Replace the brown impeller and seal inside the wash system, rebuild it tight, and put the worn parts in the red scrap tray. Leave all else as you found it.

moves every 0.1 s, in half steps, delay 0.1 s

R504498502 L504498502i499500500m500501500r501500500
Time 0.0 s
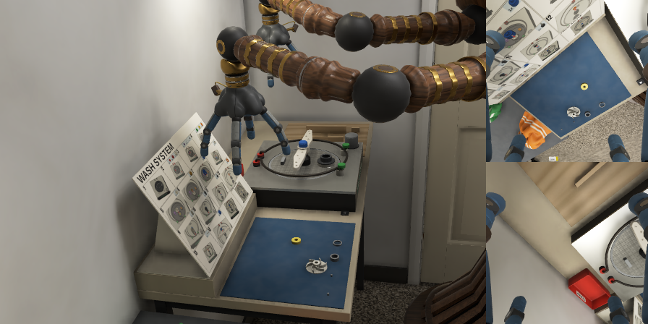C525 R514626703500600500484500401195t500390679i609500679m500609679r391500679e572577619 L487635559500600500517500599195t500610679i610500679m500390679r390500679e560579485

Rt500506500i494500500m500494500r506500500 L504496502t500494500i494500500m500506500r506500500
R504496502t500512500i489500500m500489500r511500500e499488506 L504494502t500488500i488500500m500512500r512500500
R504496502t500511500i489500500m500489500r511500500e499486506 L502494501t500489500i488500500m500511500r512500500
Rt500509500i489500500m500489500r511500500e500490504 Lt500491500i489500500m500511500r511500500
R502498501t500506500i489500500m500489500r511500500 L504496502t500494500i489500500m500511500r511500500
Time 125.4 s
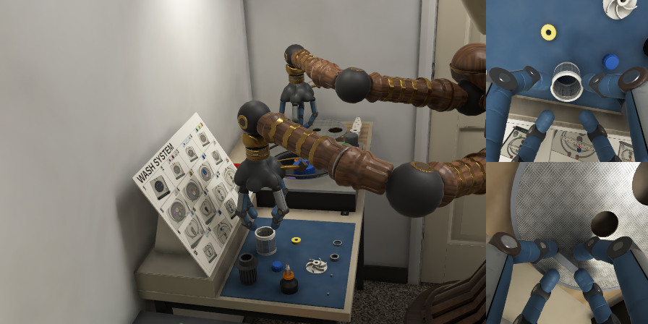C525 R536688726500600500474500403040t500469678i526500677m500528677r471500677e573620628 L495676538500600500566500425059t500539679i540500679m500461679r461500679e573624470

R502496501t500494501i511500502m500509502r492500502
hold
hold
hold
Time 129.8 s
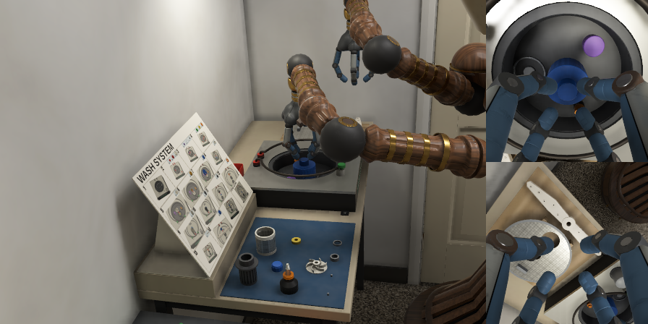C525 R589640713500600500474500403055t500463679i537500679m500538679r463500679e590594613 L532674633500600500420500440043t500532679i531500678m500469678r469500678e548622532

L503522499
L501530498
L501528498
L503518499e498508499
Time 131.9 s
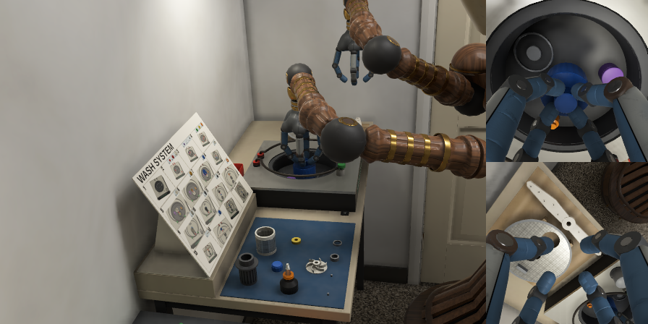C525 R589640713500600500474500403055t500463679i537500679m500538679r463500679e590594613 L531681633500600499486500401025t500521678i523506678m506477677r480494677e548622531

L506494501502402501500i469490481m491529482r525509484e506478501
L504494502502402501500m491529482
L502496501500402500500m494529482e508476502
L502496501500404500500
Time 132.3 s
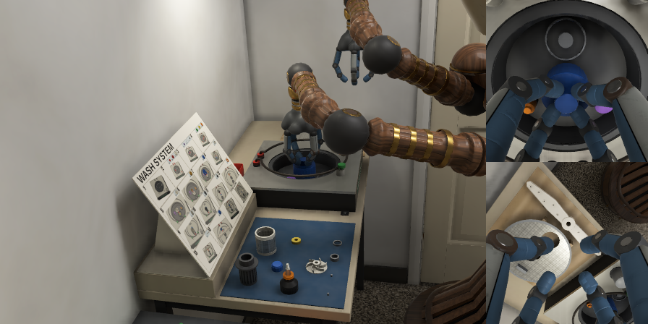C525 R589640713500600500474500403055t500463679i537500679m500538679r463500679e590594613 L532681633500600500557500418025t500521678i522503678m501477677r478498677e550616531

L500496500502404501500i471493481m497529482r528505482e508474502
L500496500502410501500
L500494500500444500500
L500492500e496510503
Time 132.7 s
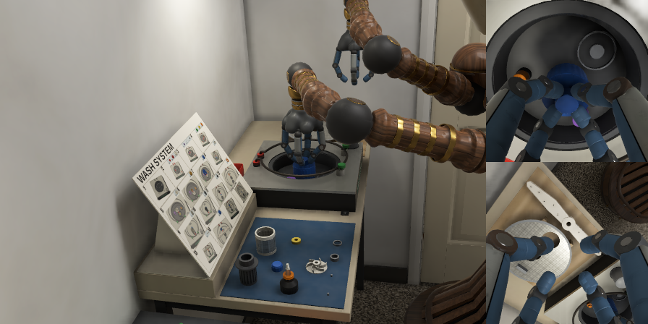C525 R589640713500600500474500403055t500463679i537500679m500538679r463500679e590594613 L532681633500600500596500471025t500521678i521502678m499477678r477499678e552610531

Li472494482m500529482e496514500
L503496499t500482489i475494485m500526485r526503485
Lt500486492i481493489m500520489r521503489
Lm500521488
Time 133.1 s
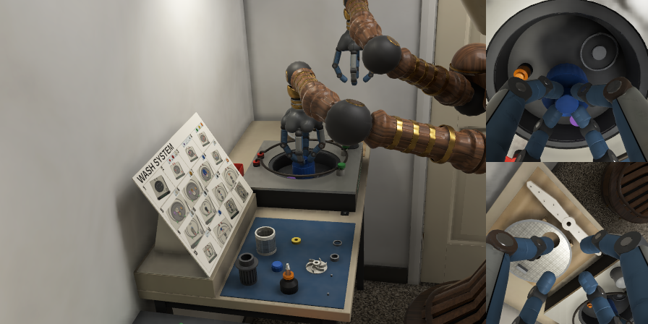C525 R589640713500600500474500403055t500463679i537500679m500538679r463500679e590594613 L531680633501600500597499474025t500521678i521502678m499476678r477499678e552611531

L503496499m501522488r521503488
L503478499500504500500r522503488
L501456498500510500500
L503434490500518500500
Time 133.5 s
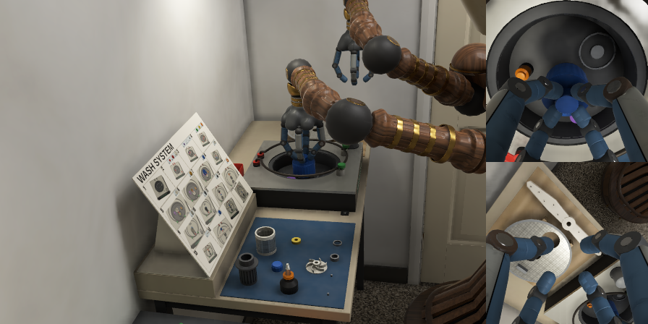C525 R589640713500600500474500403055t500463679i537500679m500538679r463500679e590594613 L531678633501600500596499473025t500521678i522501678m499476678r476499678e552610531

L504422475499524502500t500485492i479494489m502524487r523502487
L508428443499530502500e516474454
L512442411500532500500t500483490i477494486m502527484r526502484e519480422
L512462388500532500500t500481488i473494483m502530481r529503482e521494402
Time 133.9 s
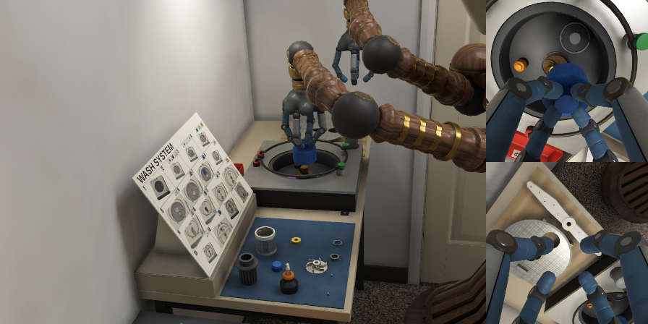C525 R589640714500600500474500403055t500463679i537500679m500538679r463500679e590594613 L532661624500600500589500453025t500521678i522501678m499476678r477498678e555605526

L513478382499534497500t500480488i472494482m502531480r530503481e522510396
L512490380499534497500e524520397
L511496381498532499500r530502481e528526397
L514502381498532499500e531532401
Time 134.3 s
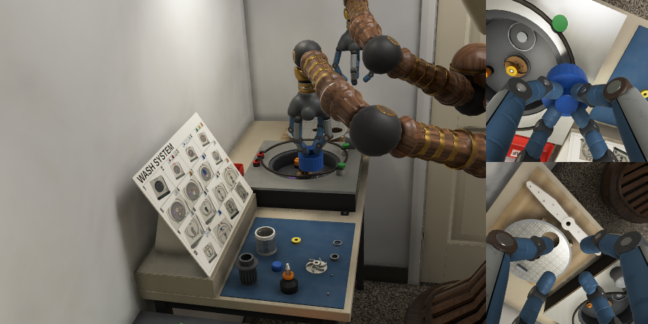C525 R589640713500600500474500403055t500463679i537500679m500538679r463500679e590594613 L535657602500600501576501435025t500520678i521501678m500476678r477498678e561605502

L516510381498532499500e534538403
L514522385498534499500e537546406
L511536390496534498500e541548411
L511554404496532498500e550528420
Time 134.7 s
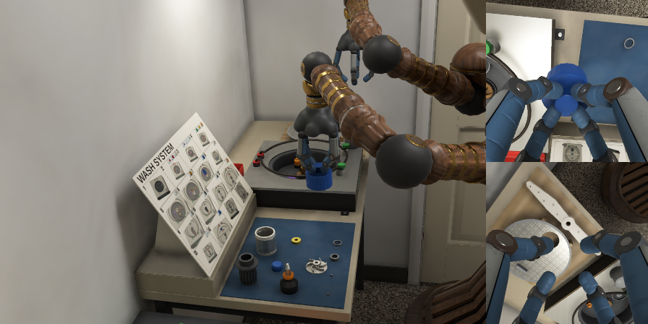C525 R589640713500600500474500403055t500463679i537500679m500538679r463500679e590594613 L538660573499600501554501416025t500520678i521501678m500476678r477498678e569613479

L510570422498530499500e547526434
L509574450498526499500
L505570473498520499500
L504558488498512499500
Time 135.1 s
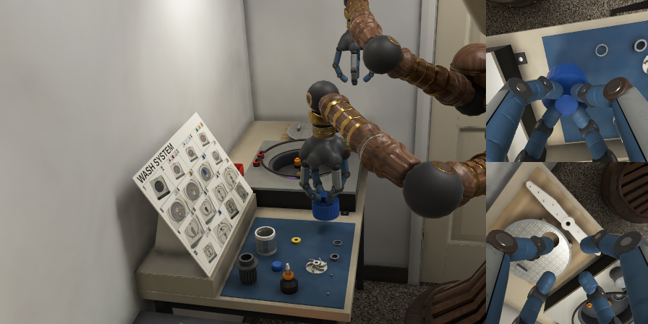C525 R589640713500600500474500403055t500463679i537500679m500538679r463500679e590594613 L539676558500600501535501406025t500520678i521501678m500476678r477498678e579621464

L504544497
L504526502499502502500e498510499
L504512502t499480488i473493483m503531481r529502482
L502506501
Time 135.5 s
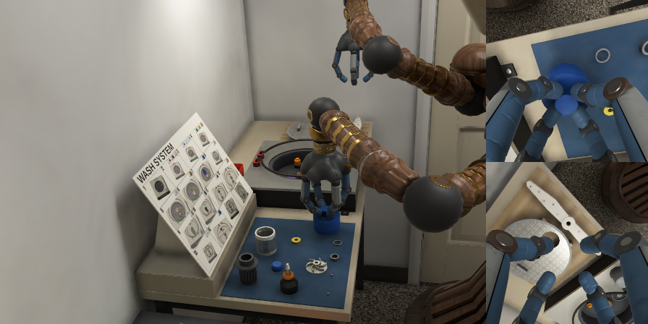C525 R589640713500600500474500403055t500463679i537500679m500538679r463500679e590594613 L539684557500600500531500405025t500520678i521501678m500476678r477498678e579628462

L502504501t499485492i480493489m503524487r523501488
Lt499487493i481492490m503522488r521502489
Lt499486493m503524487
Lt499486492
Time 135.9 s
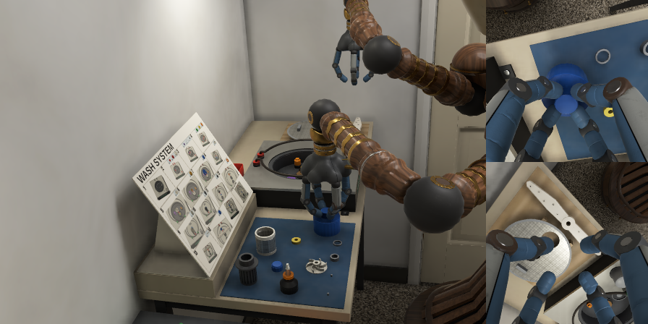C525 R589640713500600500474500403055t500463679i537500679m500538679r463500679e590594613 L539685557500600500531500405025t500520678i522501678m500476678r477497678e579628461

Lt499486492
Lt499489494i485496492m502518490r516501491
Lt500496498i495498497m501507497r506500497
Lt500501500i501500500m500499500r499500500
Lt500501500i501500500m500499500r499500500
Lt500502500i502499500m500498500r498500500
Lt500502500i502499500m500498500r498500500
Lt500507500i506499500m500495500r494501500
Lt500508500i507500500m500494500r493502500
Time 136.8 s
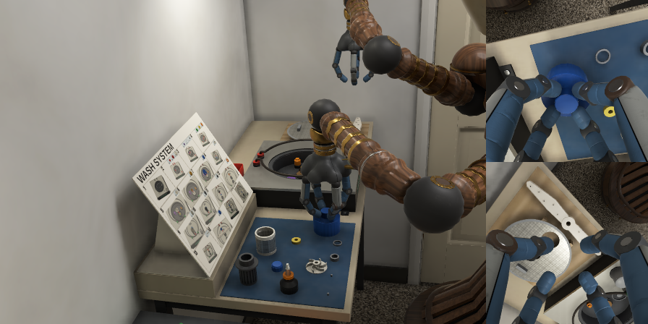C525 R589640713500600500474500403055t500463679i537500679m500538679r463500679e590594613 L539685557500600500531500405031t500524679i525501679m500473679r474497678e579628461

Li506500500m500496500r496502500
Lm500499500
hold
hold
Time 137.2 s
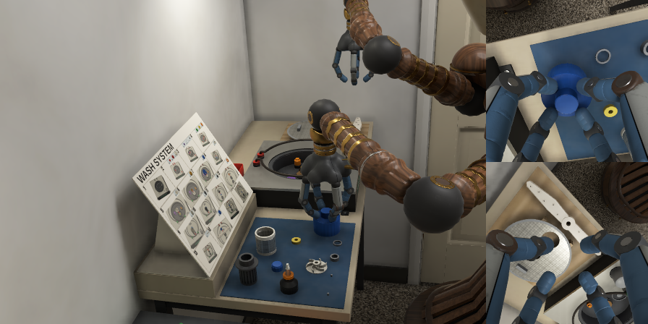C525 R589640713500600500474500403055t500463679i537500679m500538679r463500679e590594613 L539685557500600500531500405043t500531679i532500679m500468678r469499678e579628461

hold
hold
L503498504
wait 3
L502474501
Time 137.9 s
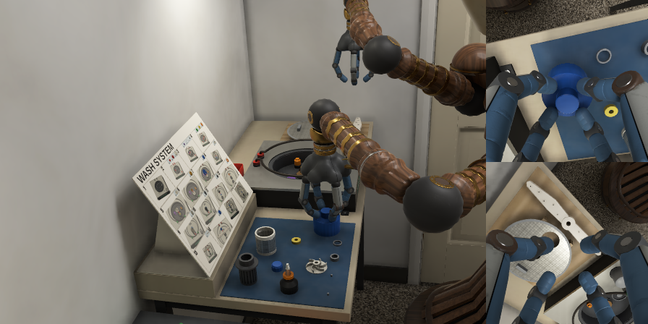C525 R589640713500600500474500403055t500463679i537500679m500538679r463500679e590594613 L539685557500600500531500405043t500531679i532500679m500468678r469499678e579628462

L502452505500506500500
L501440528500534500500e480476528
L498442554500566500500e473452547
L494454574498586499500e456462565
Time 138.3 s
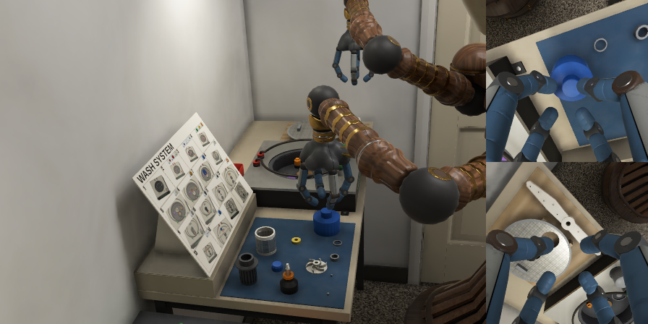C525 R589640713500600500474500403055t500463679i537500679m500538679r463500679e590594613 L539677559500600500520500402043t500531679i532500679m500469678r469499678e577625464

L494470588500596500500e441498577
L493482594500600500500e435520583
L493488594500600500500e438524587
L495494595502600501500e443524590
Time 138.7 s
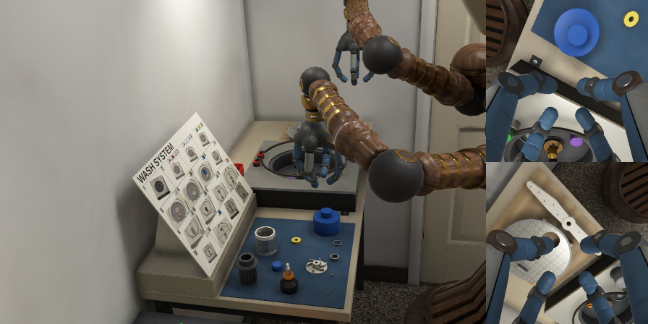C525 R589640713500600500474500403055t500463679i537500679m500538679r463500679e590594613 L537670577501600500452500413043t500531679i532500679m500469678r469499678e566621480

L495496595501600503500e449524591
L494498596501600503500e453526595
L494500596502600501500e460526592
L495504595502598501500e466522593
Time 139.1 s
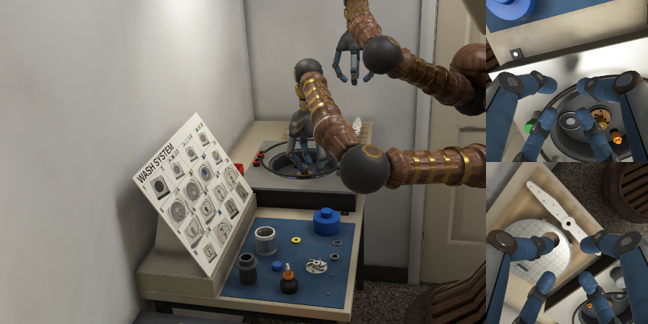C525 R589640713500600500474500403055t500463679i537500679m500538679r463500679e590594612 L535669600501600500402501481043t500531679i532500679m500469678r469499678e554626500

L495506590501596503500e472522590
L494512588501596503500e478522588
L494516588502594501500e483520582
L494524579502588501500e494490562
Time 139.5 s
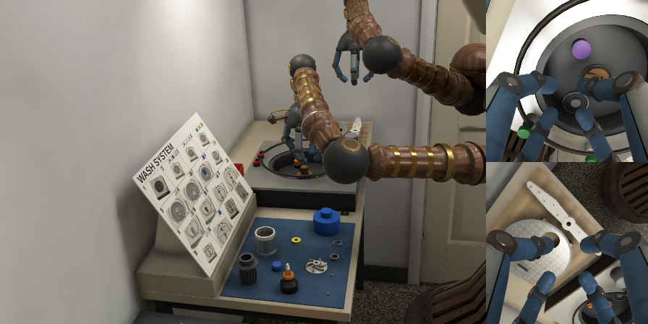C525 R589640713500600500474500403055t500463679i537500679m500538679r463500679e590594612 L533671620501600499415501552043t500531679i532500679m500469678r469499678e548630520

L496534566504580502500e502464542
L498536542503558504500e501482528
L498536521503534504500e497512514
L498524508502514501500
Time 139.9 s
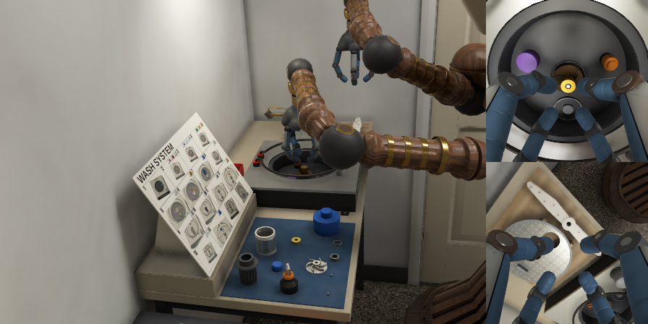C525 R589640714500600500474500403055t500463679i537500679m500538679r463500679e590594612 L532679633500600499452501588043t500531679i532500679m500469678r469499678e547627532

L500508500502504501500
hold
hold
hold
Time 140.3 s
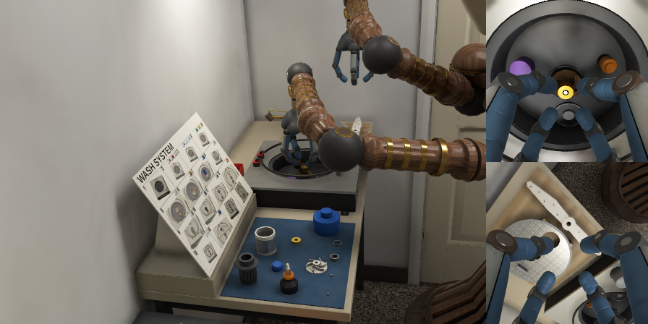C525 R589640713500600500474500403055t500463679i537500679m500538679r463500679e590594613 L531681634500600500456500590043t500531679i532500679m500469678r469499678e547629533

hold
hold
L501500498
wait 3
L503514499500502500500
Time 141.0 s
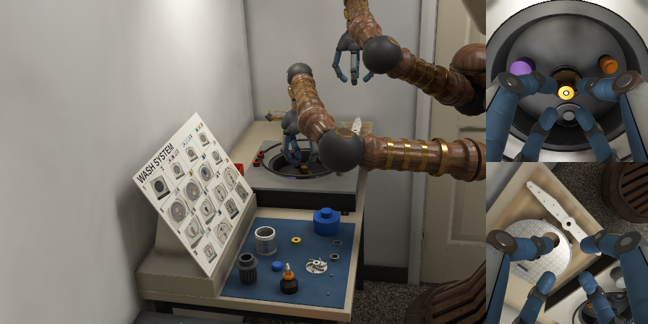C525 R589640713500600500474500403055t500463679i537500679m500538679r463500679e590594613 L531681633500600500456500590043t500531679i532500679m500469678r469499678e547629532

L503530499500504500500
L501532498500504500500
L503522499500504500500
L505510498
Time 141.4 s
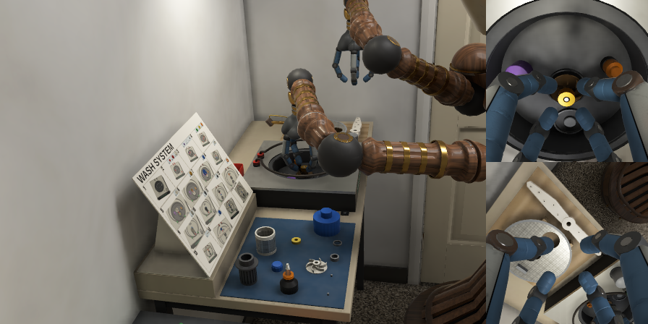C525 R589640713500600500474500403055t500463679i537500679m500538679r463500679e590594613 L531686633500600500458500591043t500531679i532500679m500469678r469499678e546632532

L503502499
hold
hold
L503500499t500498500i498500500m500502500r501501500
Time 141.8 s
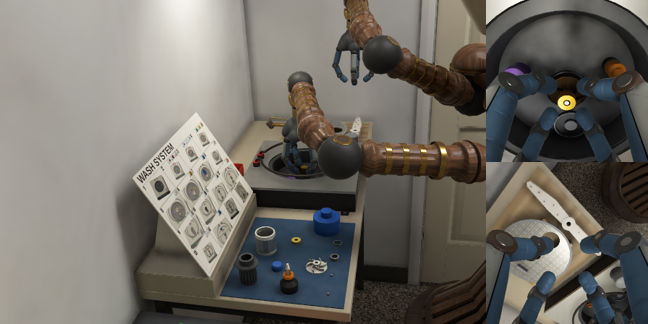C525 R589640713500600500474500403055t500463679i537500679m500538679r463500679e590594613 L531688633500600500459500591043t500531679i532500679m500469678r469499678e546633532

L503500499500498500500t500496500i495500500m500504500r504501500
Lt500496500e501494498
L503498499500498500500t500496500i495500500m500504500r504500500
L503498499500496500500t500496500i495500500m500504500r504500500
